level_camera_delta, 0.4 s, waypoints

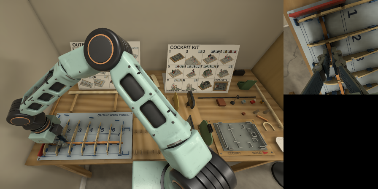R -375 642 216, 0 100 0, -1 0 100, 7. Base. Head -1 52. Camera 1536, 0 78 62, 100 0 0

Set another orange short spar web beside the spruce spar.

R500502500500500500493 B500500500
